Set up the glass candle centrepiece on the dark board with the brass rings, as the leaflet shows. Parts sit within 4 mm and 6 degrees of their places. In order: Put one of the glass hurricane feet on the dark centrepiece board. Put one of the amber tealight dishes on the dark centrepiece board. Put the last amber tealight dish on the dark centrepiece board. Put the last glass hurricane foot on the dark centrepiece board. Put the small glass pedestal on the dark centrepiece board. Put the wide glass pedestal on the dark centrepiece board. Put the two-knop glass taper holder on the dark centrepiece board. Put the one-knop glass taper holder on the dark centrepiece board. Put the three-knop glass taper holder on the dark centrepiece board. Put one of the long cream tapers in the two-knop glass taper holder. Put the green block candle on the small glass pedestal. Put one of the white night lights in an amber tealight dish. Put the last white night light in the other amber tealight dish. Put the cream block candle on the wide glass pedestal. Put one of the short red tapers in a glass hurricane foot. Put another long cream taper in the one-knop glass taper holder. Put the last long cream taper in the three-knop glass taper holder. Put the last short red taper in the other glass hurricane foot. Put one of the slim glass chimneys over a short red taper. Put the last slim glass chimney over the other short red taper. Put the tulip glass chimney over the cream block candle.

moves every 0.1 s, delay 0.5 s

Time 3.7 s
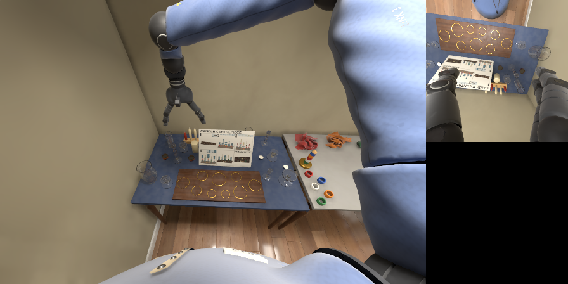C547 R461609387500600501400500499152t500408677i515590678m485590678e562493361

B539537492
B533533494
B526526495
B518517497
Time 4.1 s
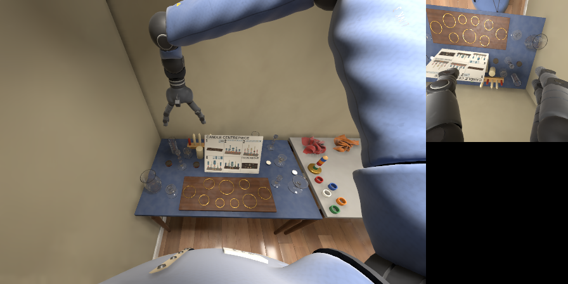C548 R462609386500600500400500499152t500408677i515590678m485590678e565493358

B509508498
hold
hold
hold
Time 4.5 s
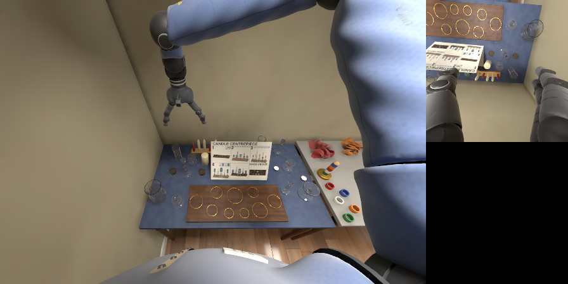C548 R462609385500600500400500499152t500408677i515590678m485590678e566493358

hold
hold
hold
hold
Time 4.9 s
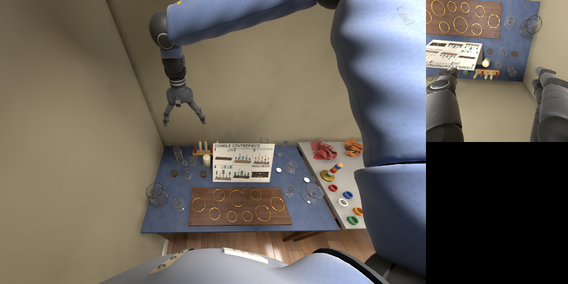C548 R462609385500600500400500499152t500408677i515590678m485590678e565493359

hold
R500499498t500502500i500498500m500498500e498498499
R499502498t500511500i500489500m500489500e496496498
R498513498t500512500i500488500m500488500e495503502
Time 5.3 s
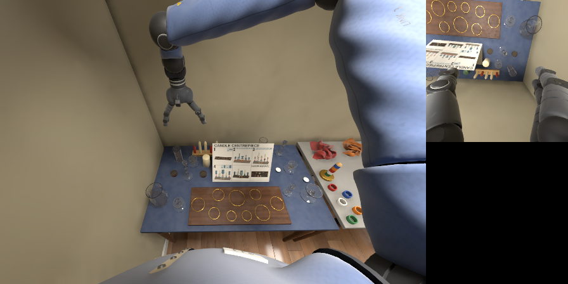C548 R462609386500600500400500499152t500408677i515590678m485590678e563493360

R497527497500499500500t500510499i500490499m500490499
R496541496500497500500t500508499i500490499m500490499
R496550494500495500500t500506500i500489500m500489500e492531513
R495555489500493500500t500506500i500488500m500488500e490532513
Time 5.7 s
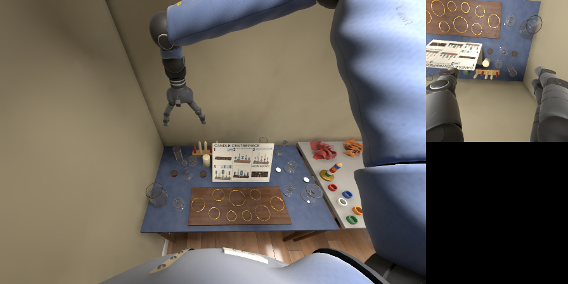C548 R462609386500600500400500499152t500410677i515588678m485588678e564492360

R492553484500492500500t500507500i500488500m500488500e488534513
R489549478501491500500t500507500i500488500m500488500e484531511
R486546473501489501500t500508500i500495500m500495500e482529509
R483542466500488501500t500508500i500495500m500495500e479525507
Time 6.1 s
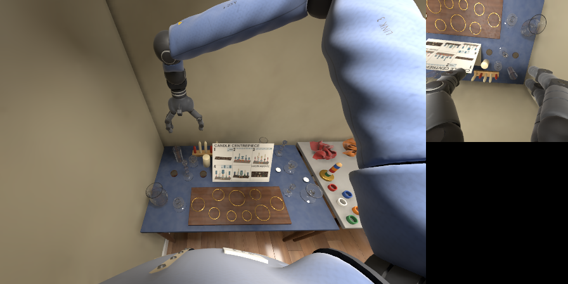C548 R461622385500600500400500496126t500424676i515573678m485573678e562497362

R481537461500488500500t500509500i500496500m500496500e476524506
R482535459500488500500t500505500i500499500m500499500e474524505
R483535458500488500500t500504500i500494500m500494500
R485537459500488501500t500501500i500498500m500498500
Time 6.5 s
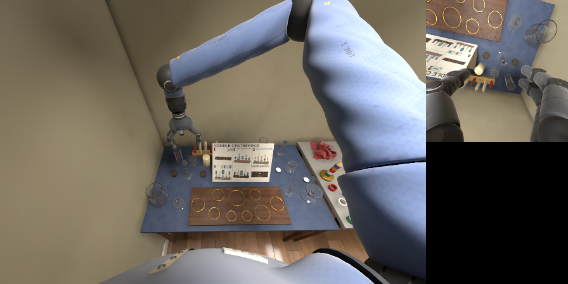C548 R458644378501600500401501484103t500432677i515558678m485558678e556510367

R487539460500487501500t500503500i500499500m500499500
R490541463500488500500t500503500i500498500m500498500e475530502
R491543465500489500500t500511500i500492500m500492500e474530501
R492545467500490500500t500501500i500501500m500501500e475535500
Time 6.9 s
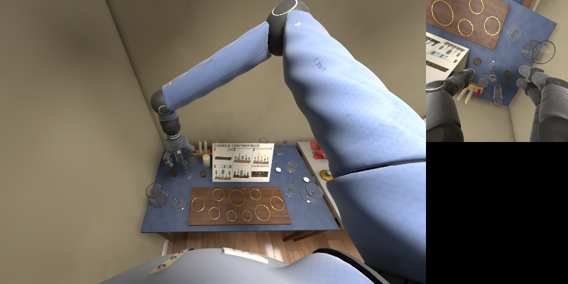C548 R451661363500600500406500467092t500441677i515555678m485555678e545519370

R492546470500491500500t500499500e476538499
R494549473500492500500e478541498
R494549477500494501500
R496544483501496501500e499552500
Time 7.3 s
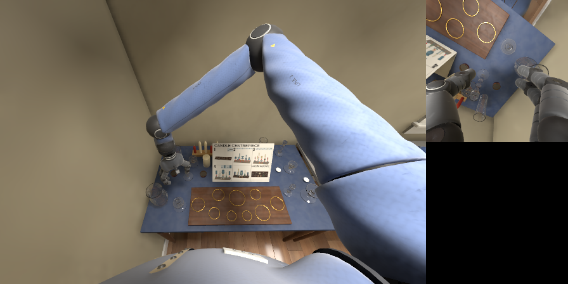C548 R446678347500600500413500451085t500444677i515552678m485552678e534531371

R498535490501497501500e510556500
R500525495e510543499
R500517497
R499507498
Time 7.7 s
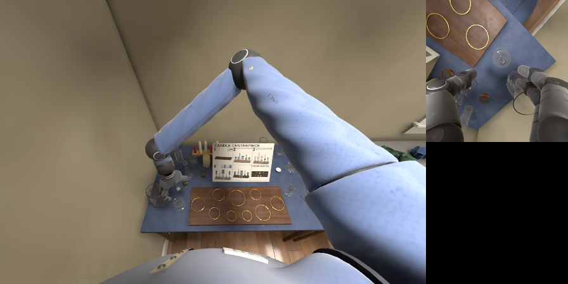C548 R443698336501600500420501440085t500446677i515553678m485553678e523545371

R499503498
hold
hold
hold
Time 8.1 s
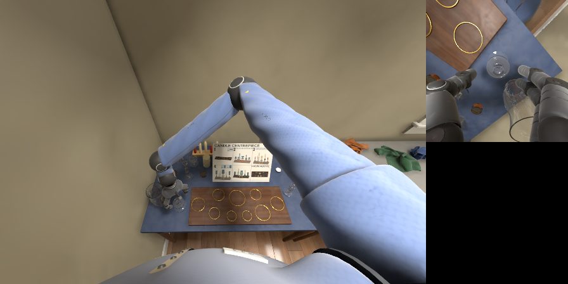C548 R442713332500600500422500437085t500446677i515553678m485553678e524566370

hold
hold
hold
R499498499
hold
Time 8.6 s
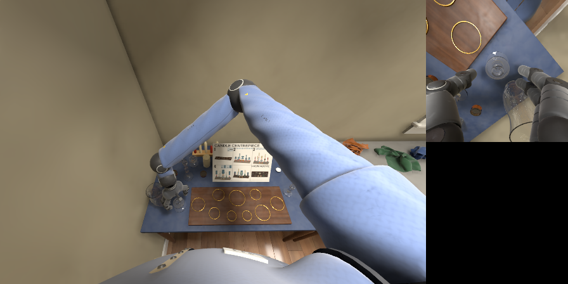C548 R442714332500600500422500437085t500446677i515553678m485553678e524569370

R499499499
hold
R499501499t500504500i500496500m500496500
R499509500500500499500t500505500i500495500m500495500
R498518501t500505500i500495500m500495500e503525497
R498526501t500505500i500495500m500495500e510539496
R500529500t500505500i500495500m500495500e508536495
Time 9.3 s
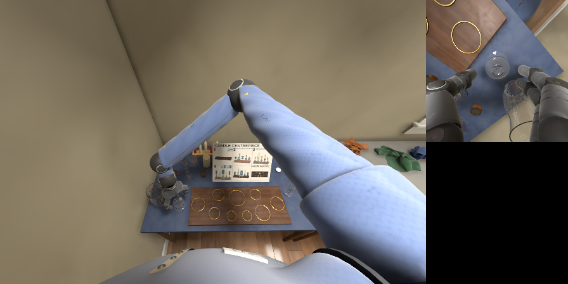C548 R442714332500600500422500437085t500446677i515553678m485553678e524568370

R500523499t500505500i500495500m500495500
R499514499t500505500i500495500m500495500
R499506498t500505500i500495500m500495500
R500502499t500505500i500495500m500495500
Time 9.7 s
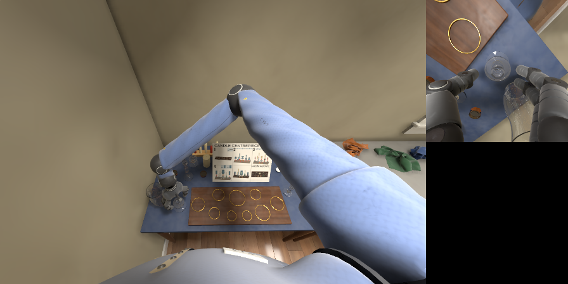C548 R442719332501600500422501437076t500450677i515549678m485549678e524573369

Rt500500499i500495500m500501500
Rt500505499i500497500m500496500
Rt500515497i500490498m500488498
Rt500525494i500483496m500481496
